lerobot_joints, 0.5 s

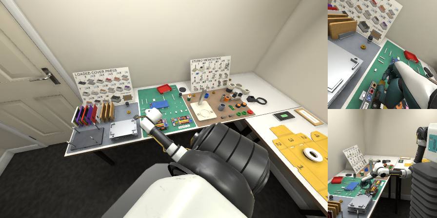R joints -1 10 103 -7 -66 40, 453 -321 834, 11 10 -99, 83 -55 4, 5, tips 18 32 106, 18 60 108, 7 44 67, -10 41 59, -21 40 54. Torso joints 405. Base. Head -47 49. Camera 48 -60 1505, 45 -48 -76, -73 -69 1
{"j1.pos": -0.5, "j2.pos": 10.3, "j3.pos": 102.8, "j4.pos": -7.4, "j5.pos": -65.8, "j6.pos": 40.3, "grip.pos": 5, "thumb_x.pos": 17.6, "thumb_y.pos": 32.4, "thumb_z.pos": 106.4, "index_x.pos": 18.1, "index_y.pos": 59.8, "index_z.pos": 107.9, "middle_x.pos": 6.7, "middle_y.pos": 44.3, "middle_z.pos": 67.0, "ring_x.pos": -9.6, "ring_y.pos": 41.4, "ring_z.pos": 59.3, "little_x.pos": -21.5, "little_y.pos": 40.5, "little_z.pos": 54.1, "t1.pos": 405.0, "forward.pos": 0.0, "left.pos": 0.0, "turn_left.pos": 0.0, "pan.pos": -46.5, "tilt.pos": 48.7}

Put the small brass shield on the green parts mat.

{"j1.pos": 10.5, "j2.pos": 12.2, "j3.pos": 82.5, "j4.pos": -4.6, "j5.pos": -55.9, "j6.pos": 38.7, "grip.pos": 2, "thumb_x.pos": 17.9, "thumb_y.pos": 34.1, "thumb_z.pos": 104.9, "index_x.pos": 18.3, "index_y.pos": 55.9, "index_z.pos": 106.5, "middle_x.pos": 6.8, "middle_y.pos": 44.3, "middle_z.pos": 67.5, "ring_x.pos": -9.7, "ring_y.pos": 40.8, "ring_z.pos": 59.8, "little_x.pos": -21.2, "little_y.pos": 40.4, "little_z.pos": 54.4, "t1.pos": 405.0, "forward.pos": -0.1, "left.pos": -0.1, "turn_left.pos": 0.0, "pan.pos": -46.5, "tilt.pos": 48.7}
